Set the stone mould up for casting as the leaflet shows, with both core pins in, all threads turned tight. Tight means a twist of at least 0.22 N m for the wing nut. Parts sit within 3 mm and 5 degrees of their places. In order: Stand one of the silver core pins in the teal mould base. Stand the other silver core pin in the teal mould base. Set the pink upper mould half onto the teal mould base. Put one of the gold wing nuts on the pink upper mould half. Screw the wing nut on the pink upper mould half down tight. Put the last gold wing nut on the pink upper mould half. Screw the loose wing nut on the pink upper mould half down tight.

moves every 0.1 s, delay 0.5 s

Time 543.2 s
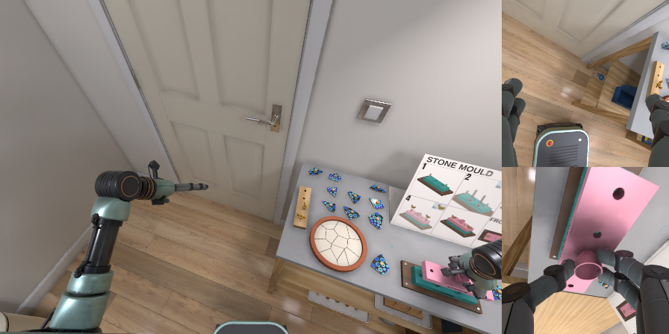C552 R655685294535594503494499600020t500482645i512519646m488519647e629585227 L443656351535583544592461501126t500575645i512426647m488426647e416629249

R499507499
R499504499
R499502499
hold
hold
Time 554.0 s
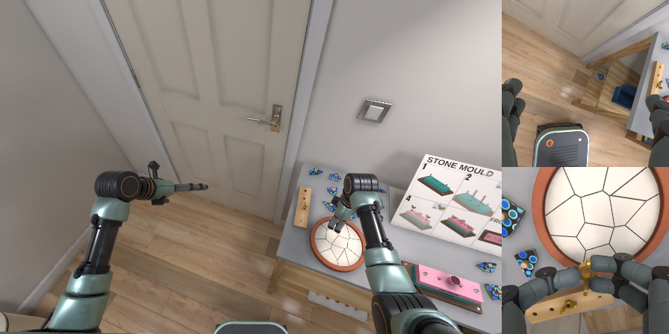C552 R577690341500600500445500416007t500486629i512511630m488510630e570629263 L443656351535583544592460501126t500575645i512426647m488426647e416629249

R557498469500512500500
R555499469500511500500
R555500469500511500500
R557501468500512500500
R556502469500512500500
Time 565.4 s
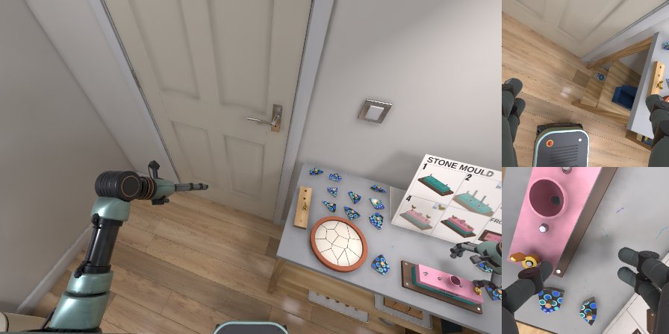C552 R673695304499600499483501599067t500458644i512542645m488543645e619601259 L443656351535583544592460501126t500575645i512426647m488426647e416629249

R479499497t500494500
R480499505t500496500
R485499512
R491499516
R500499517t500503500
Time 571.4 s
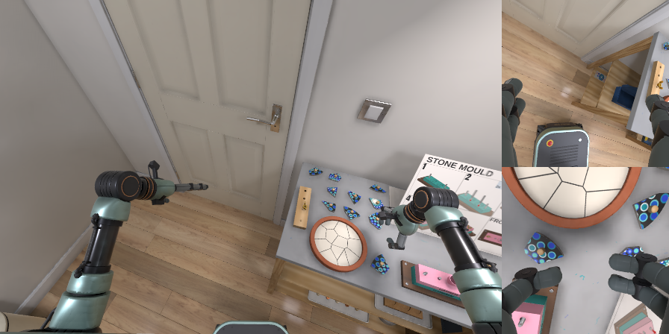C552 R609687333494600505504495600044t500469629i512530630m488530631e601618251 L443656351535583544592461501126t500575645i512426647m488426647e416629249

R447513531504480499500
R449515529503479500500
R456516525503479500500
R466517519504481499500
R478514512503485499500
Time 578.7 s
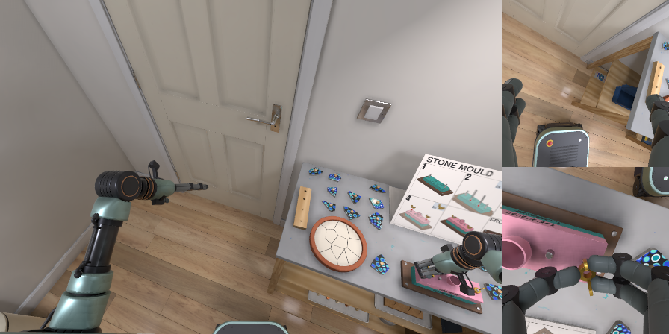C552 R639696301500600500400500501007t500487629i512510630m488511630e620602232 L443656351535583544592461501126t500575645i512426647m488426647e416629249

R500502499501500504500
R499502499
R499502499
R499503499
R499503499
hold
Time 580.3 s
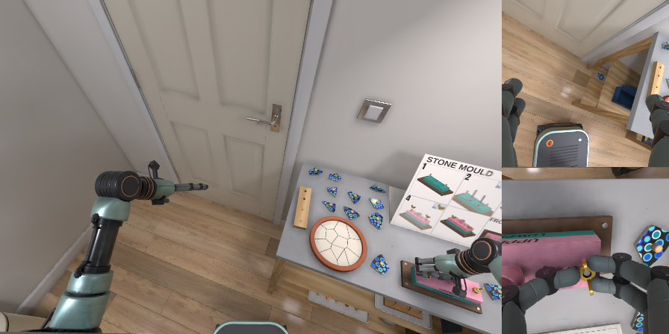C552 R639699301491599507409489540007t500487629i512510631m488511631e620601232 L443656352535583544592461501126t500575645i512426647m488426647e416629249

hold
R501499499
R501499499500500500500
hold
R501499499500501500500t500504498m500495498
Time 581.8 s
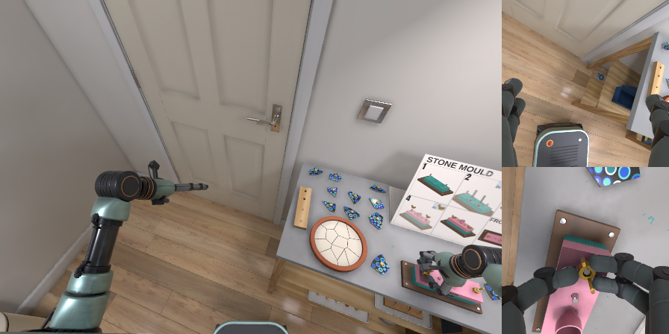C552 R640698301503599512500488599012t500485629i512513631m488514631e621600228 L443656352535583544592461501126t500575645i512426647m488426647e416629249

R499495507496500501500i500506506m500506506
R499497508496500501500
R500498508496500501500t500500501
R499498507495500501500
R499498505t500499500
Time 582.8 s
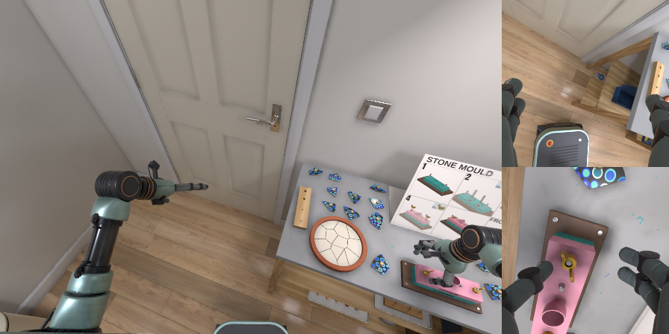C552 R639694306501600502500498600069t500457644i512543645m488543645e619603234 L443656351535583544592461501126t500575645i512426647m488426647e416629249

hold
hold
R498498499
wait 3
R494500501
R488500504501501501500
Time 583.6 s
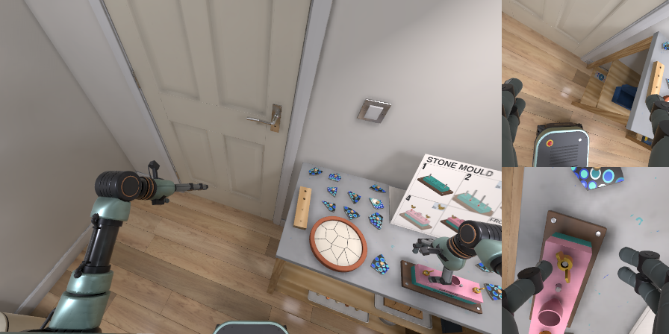C552 R639694307501600499500501600070t500456644i512543645m488543645e618605237 L443656351535583544592461501126t500575645i512426647m488426647e416629249

R486500510
R490499514
R496499517
R503498517t500502500
R509499514t500504500
R515499510
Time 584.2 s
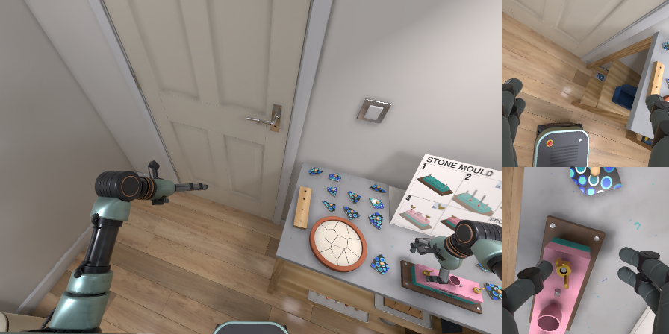C552 R637694308500600500501500600070t500456644i512543645m488543645e617606237 L443656351535583544592461501126t500575645i512426647m488426647e416629249

R518499502t500505500
R519499494t500504500
R515499486t500503500
R509499481
R501499479t500498500
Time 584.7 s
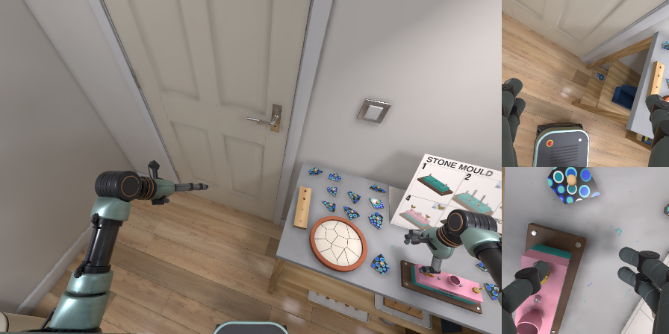C552 R636694316499600500501500600073t500453644i512543645m488543645e613610244 L443656352535583544592461501126t500575645i512426647m488426647e416629249

R494499481t500495500
R487500484t500493501
R482500490t500492501
R481499499t500493500
R482499507
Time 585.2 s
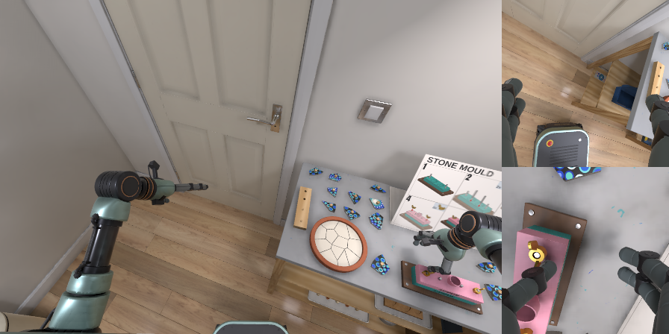C552 R643694313500600500501500600064t500461644i512543645m488543645e616607243 L443656351535583544592461501126t500575645i512426647m488426647e416629249

R487499514
R494499518t500502500
R503498518t500504500
R509498515t500506500
R515499509t500507500
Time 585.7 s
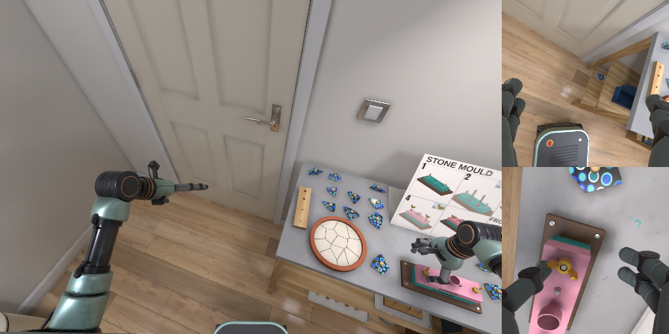C552 R637695308500600500501500600072t500454645i512543645m488543645e617605237 L443656351535583544592461501126t500575645i512426647m488426647e415629249

R518499502t500507500
R521499494t500507500
R516499488t500503500
R510500482
R503499479
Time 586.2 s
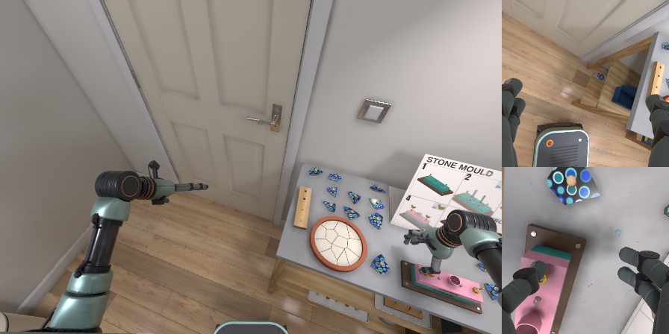C552 R636695315499600500501500600075t500451644i512543645m488543645e613610244 L443656352535583544592461501126t500575645i512426647m488426647e416629249

R494500480t500496501
R488500483t500494501
R482500490t500493501
R480499497t500493500
R482499506
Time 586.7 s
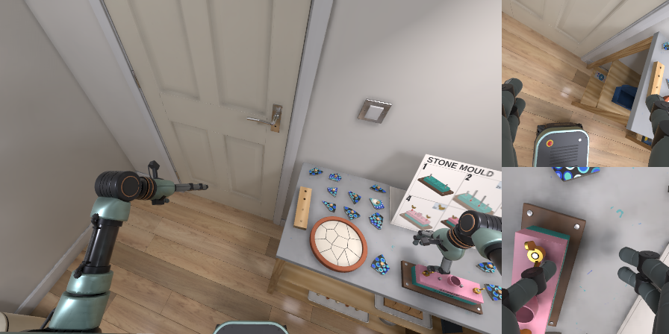C552 R643695313500600500501500600065t500461644i512543645m488543645e616607243 L443656351535583544592461501126t500575645i512426647m488426647e416629249

R486499512
R493499516
R500499517t500503500
R508499515t500504500
R514499511t500506500
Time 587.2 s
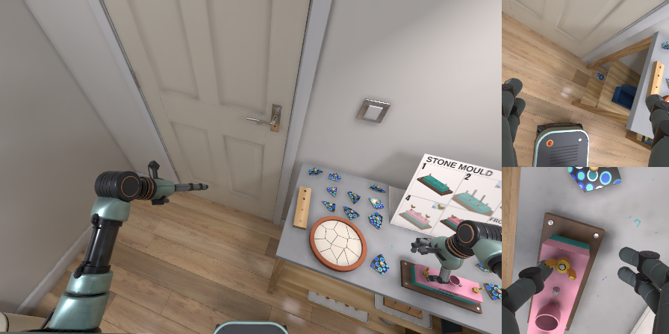C552 R638695308500600500501500600071t500455645i512543645m488543645e617606237 L443656351535583544592461501126t500575645i512426647m488426647e415629249

R517499504t500507500
R521499496t500507500
R517499488
R513499482
R504499479
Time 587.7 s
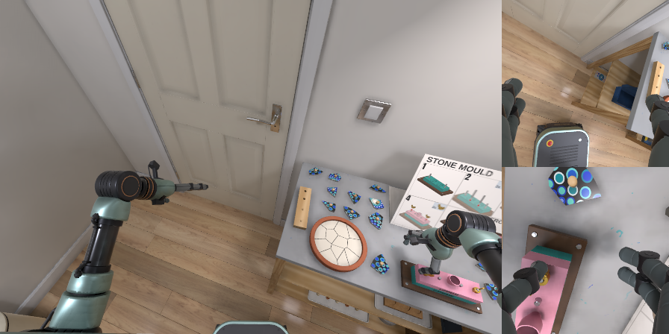C552 R636695315499600500501500600075t500451644i512543645m488543645e613610244 L443656352535583544592461501126t500575645i512426647m488426647e416629249

R496500479t500497500
R489500482t500495500
R483500488t500493500
R480499497t500493500
R481499505
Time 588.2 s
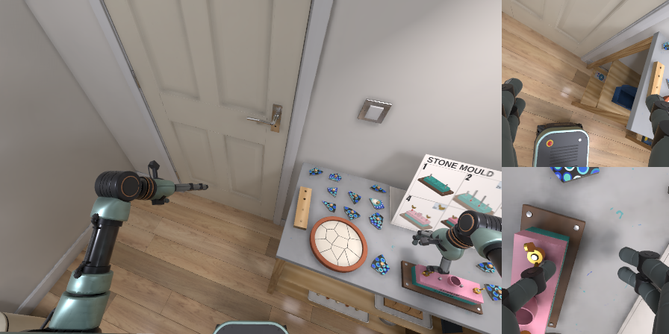C552 R643695313499600500501500600065t500460644i512543645m488543645e615608244 L443656351535583544592461501126t500575645i512426647m488426647e416629249

R485499512t500498500
R491499516
R500499517t500502500
R507499516t500504500
R513499510t500505500
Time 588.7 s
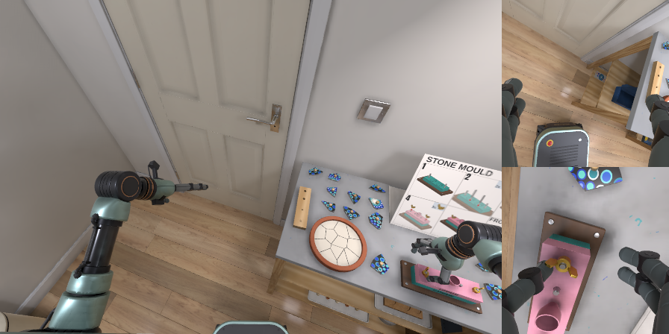C552 R638695308500600500501500600070t500455644i512543645m488543645e617606237 L443656351535583544592461501126t500575645i512426647m488426647e415629249

R517499504t500506500
R520499496t500507500
R518499490
R512499483
R505500480
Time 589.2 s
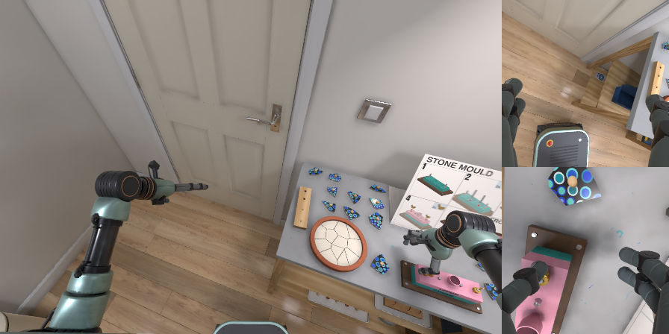C552 R636695315499600500501500600075t500451644i512543645m488543645e613610244 L443656352535583544592461501126t500575645i512426647m488426647e416629249

R498500481t500497501
R493500484t500495501
R493499490t500493501
Rt500492501
R497500497t500493500
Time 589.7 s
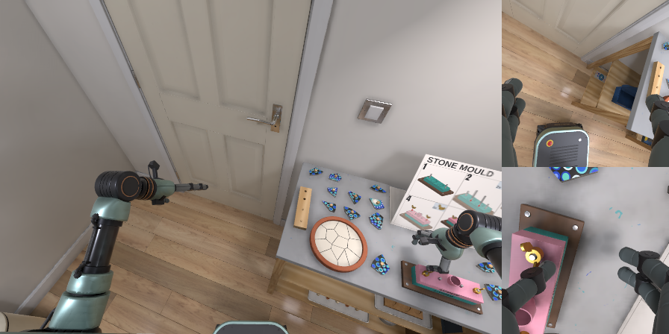C552 R643695314499600500502500600065t500460644i512543645m488543645e615608244 L443656351535583544592461501126t500575645i512426647m488426647e416629249

hold
hold
hold
hold
hold
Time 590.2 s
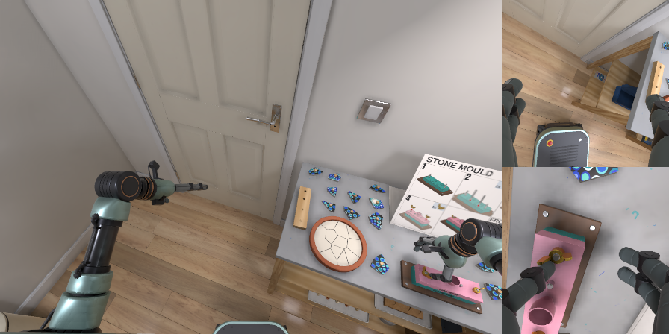C552 R642695309500600500501500600068t500458645i512543645m488543645e617606239 L443656351535583544592461501126t500575645i512426647m488426647e416629249

hold
Rt500499500
Rt500500499
R499498498500502500500
R502498497500517500500
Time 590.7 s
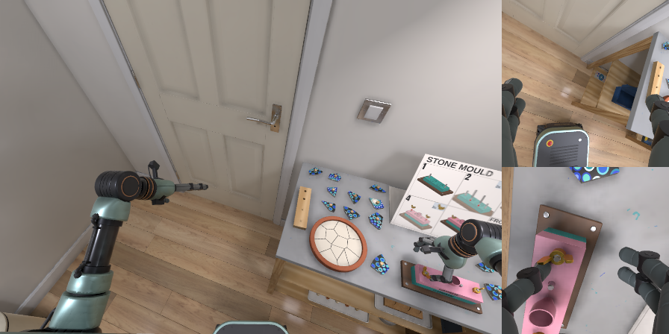C552 R641695308500600500501500600072t500454644i512543645m488543645e617606239 L443656351535583544592461501126t500575645i512426647m488426647e416629249

R506498495500535500500t500501500
R507498492500548500500
R505498492500552500500
R502498494500552500500
R499498498500546500500
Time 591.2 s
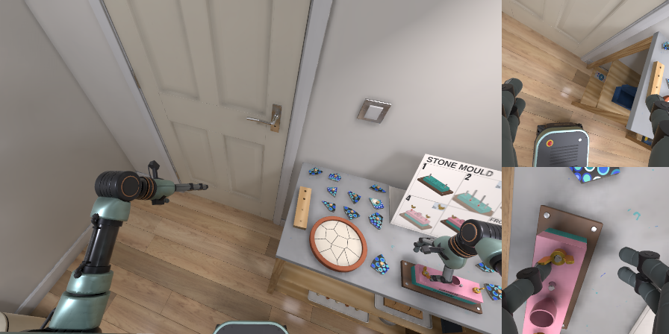C552 R641696308500600500502500600071t500455644i512543645m488543645e617606239 L443656351535583544592461501126t500575645i512426647m488426647e416629249

R498498502500538500500
R497498507501529500500
R495498512502517500500
R495497515502508500500
R495497517t500501501
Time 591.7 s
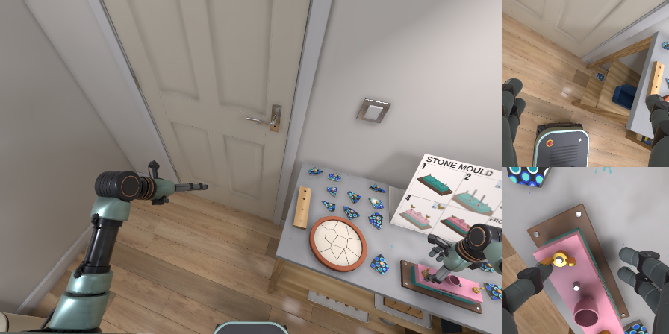C552 R645696305500600500572500570070t500456644i512543645m488543645e618604238 L443656352535583544592461501126t500575645i512426647m488426647e415629249

Rt500502501
hold
hold
R496498504t500495501i500508501m500508501
R498496494t500491502i500510501m500510501
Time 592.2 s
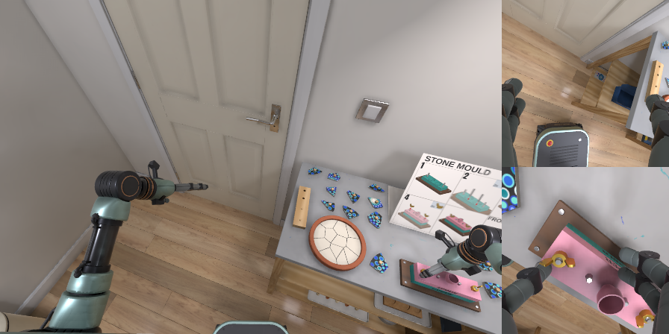C552 R646696305500600498593501536071t500455644i512543645m488543645e618604240 L443656352535582545592461501126t500575645i512426647m488426647e415630251

R499492493t500489502
R499486497501502499500t500490501
R497476505503501495500t500497499
R494468511506501491500t500501499
R487470510509501489500
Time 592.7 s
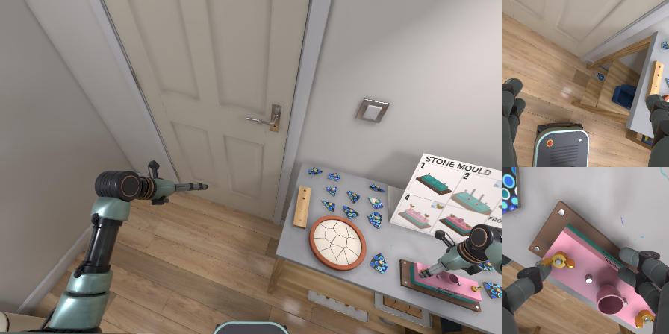C552 R646696304500600499593501536072t500455645i512544646m488544646e619603239 L443656352535583545592461501126t500575645i512426647m488426647e415630251

R479477505511500487500
R473486495512500486500
R472494486511500486500
R476500479510500488500
R483503477509501490500
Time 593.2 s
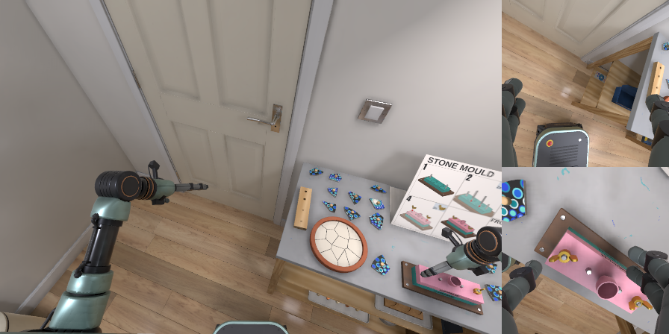C552 R645686304507600505594492533091t500444646i512553646m488553646e626592231 L443656351535583544592461501126t500575645i512426647m488426647e416629249

R491504481507501493500
R496502489504500496500
R499500495
hold
hold
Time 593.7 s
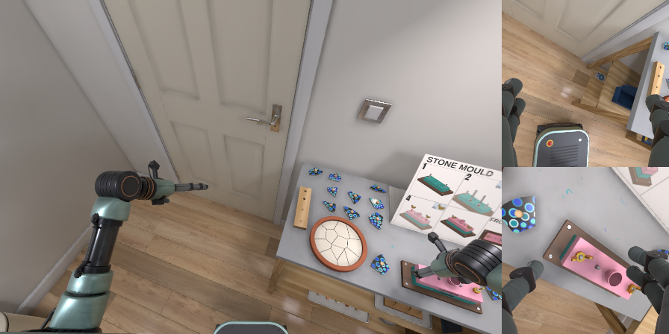C552 R634680301530592523588464529090t500446646i512553646m488553646e632579225 L443656351535583544592461501126t500575645i512426647m488426647e416629249

hold
R499499499
hold
hold
hold
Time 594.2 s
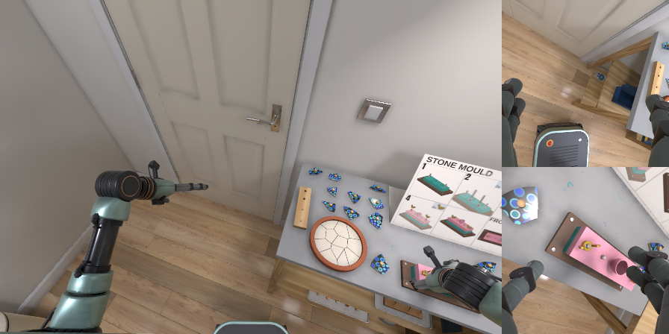C552 R631682296536588530586456526090t500446646i512553646m488553646e630580220 L443656352535583544592461501126t500575645i512426647m488426647e416629250

hold
hold
hold
hold
hold
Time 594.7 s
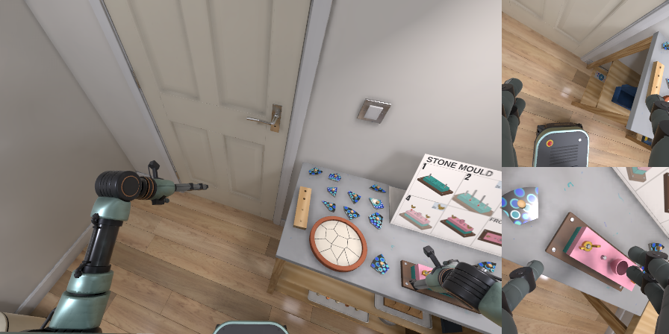C552 R631682296536588529586456526090t500446646i512553646m488553646e630580220 L443656352535583544592461501126t500575645i512426647m488426647e416629250

hold
hold
hold
hold
hold
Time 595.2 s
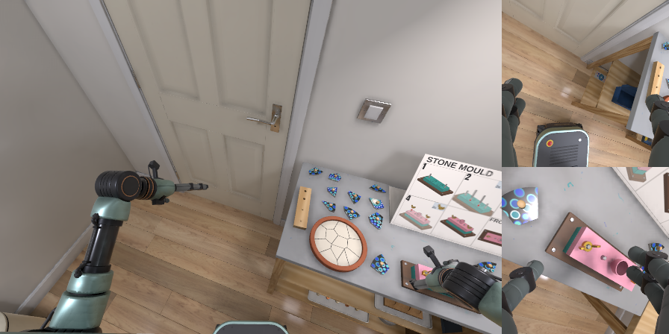C552 R631682296536588529586456526090t500446646i512553646m488553646e630580220 L443656352535583544592461501126t500575645i512426647m488426647e416629249

hold
hold
hold
hold
hold
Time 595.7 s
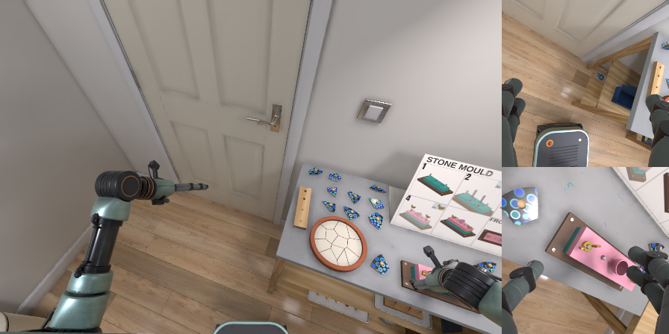C552 R631682296536588529586456526090t500446646i512553646m488553646e630580220 L443656352535583544592461501126t500575645i512426647m488426647e416629249

done
